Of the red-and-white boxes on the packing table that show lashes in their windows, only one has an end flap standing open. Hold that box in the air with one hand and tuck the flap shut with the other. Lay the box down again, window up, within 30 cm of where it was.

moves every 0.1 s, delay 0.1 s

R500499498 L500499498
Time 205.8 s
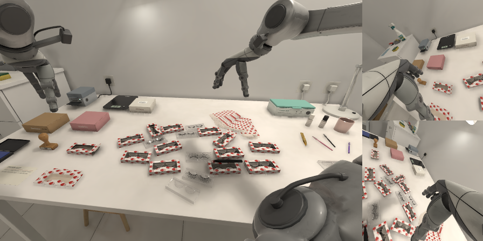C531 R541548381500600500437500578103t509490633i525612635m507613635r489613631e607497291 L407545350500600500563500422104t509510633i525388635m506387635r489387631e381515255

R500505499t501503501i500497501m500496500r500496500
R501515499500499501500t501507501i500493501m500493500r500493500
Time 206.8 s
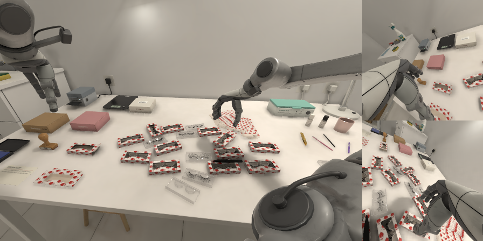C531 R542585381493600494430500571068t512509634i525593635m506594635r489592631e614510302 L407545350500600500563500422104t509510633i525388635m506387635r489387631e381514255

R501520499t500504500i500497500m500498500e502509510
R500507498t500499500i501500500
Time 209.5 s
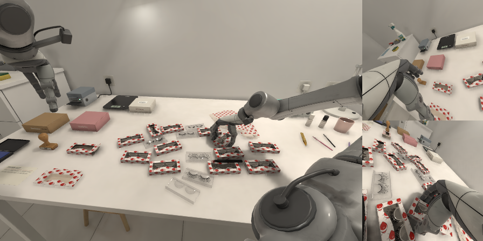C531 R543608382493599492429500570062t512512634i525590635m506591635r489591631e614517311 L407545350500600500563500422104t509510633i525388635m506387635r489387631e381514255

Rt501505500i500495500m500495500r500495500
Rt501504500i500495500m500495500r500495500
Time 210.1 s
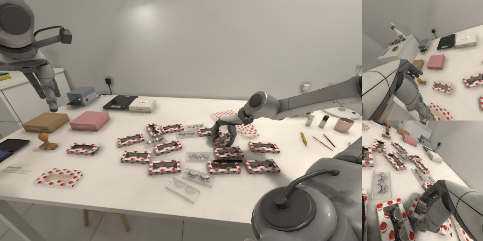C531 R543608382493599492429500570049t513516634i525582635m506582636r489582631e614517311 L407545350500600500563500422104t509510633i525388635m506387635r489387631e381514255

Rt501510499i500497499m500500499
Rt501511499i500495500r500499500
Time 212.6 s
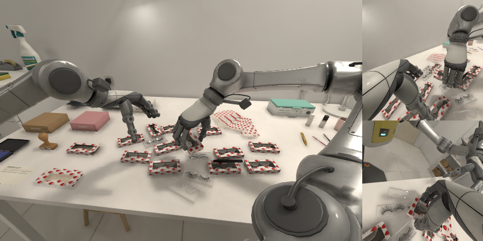C531 R504582344494599510415500447047t513518634i525581635m506582635r489582631e606528330 L474568346545589495465513407104t509510633i525388635m506387635r489387631e384559270

R490498490t500509499 L512507494501504498500
R496498495500497500500t500509499
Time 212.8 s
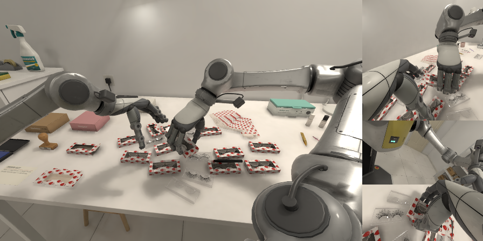C531 R501581341493599509422500438047t513518634i525581635m506582635r489582631e604530333 L478571345547588493461514409104t509510633i525388635m506387635r489387631e385561271

R500499498t500509499
Rt500509499
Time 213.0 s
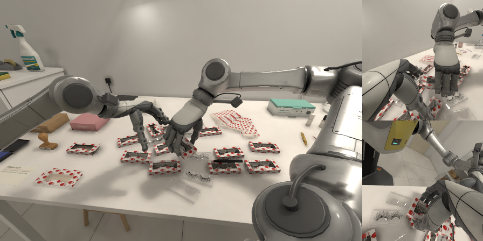C531 R501581341494599509422501437047t513518634i525581635m506582635r489582631e603530334 L479571344547588494460515409104t509510633i525388635m506387635r489387631e385561271

Rt500509499
Rt500509499
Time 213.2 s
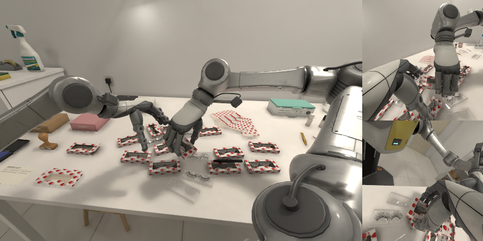C531 R501581341494599509422500437047t513518634i525581635m506582635r489582631e603530334 L479571345547588494460515409104t509510633i525388635m506387635r489387631e385561271

Rt500509499
R499499499t500509499 L500498498
Rt500509499
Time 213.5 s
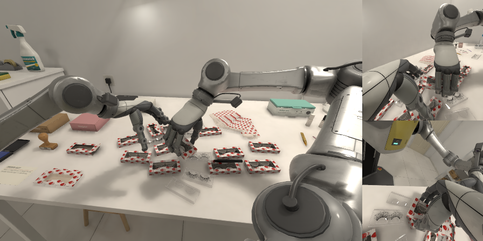C531 R501581341494599509422500437047t513518634i525581635m506582635r489582631e603530334 L478571345547588494460515409104t509510633i525388635m506387635r489387631e385561271

Rt500509499
Rt500509499
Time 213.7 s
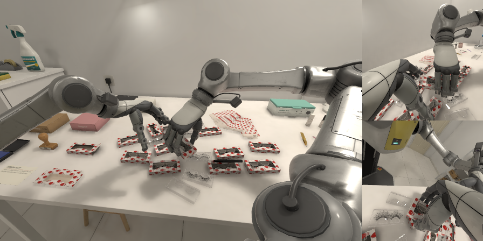C531 R500581341494599509422500437047t513518634i525581635m506582635r489582631e603530334 L479571344547588494460515409104t509510633i525388635m506387635r489387631e385561271

Rt500509499
Rt500509499 L500502499
Rt500509499 L499507500
Rt500509499 L499511501
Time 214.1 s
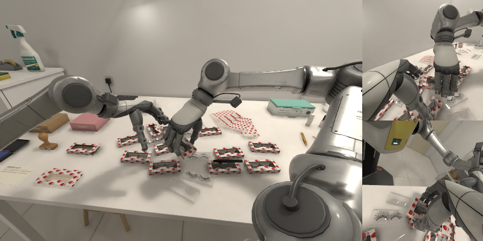C531 R500581341494599509422500437047t513518634i525581635m506582635r489582631e603530334 L478571345547588494460515409104t509510633i525388635m506387635r489387631e384562271

Rt500509499 L498513502
Rt500509499 L498513502
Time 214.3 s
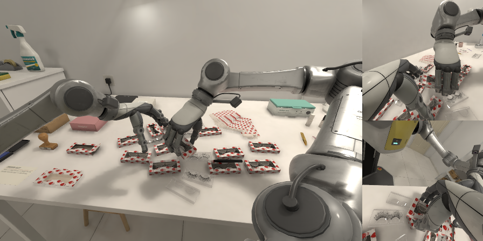C531 R500581341494599509422500437047t513518634i525581635m506582635r489582631e603530334 L478574345547588494460515409104t509510633i525388635m506387635r489387631e384564270

Rt500509499 L497512502
Rt500509499 L498510501
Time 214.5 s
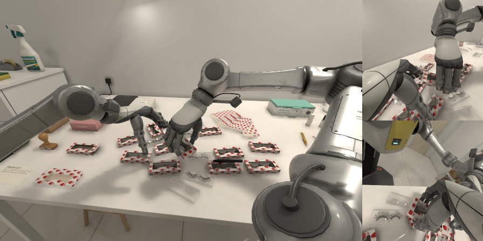C531 R500581341494599509422500437047t513518634i525581635m506582635r489582631e603530334 L478576346547588494460515409104t509510633i525388635m506387635r489387631e384565270

Rt500509499 L499509500
Rt500509499 L501507497
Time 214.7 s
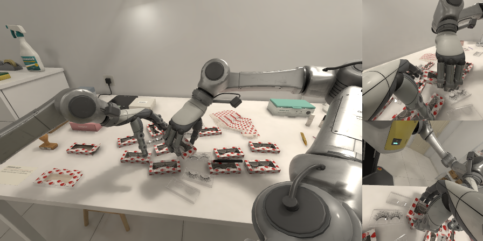C531 R500581341494599509422500437047t513518634i525581635m506582635r489582631e603530334 L477579346547588494460515409104t509510633i525388635m506387635r489387631e384567270

Rt500509499 L503505495
Rt500509499 L503503494
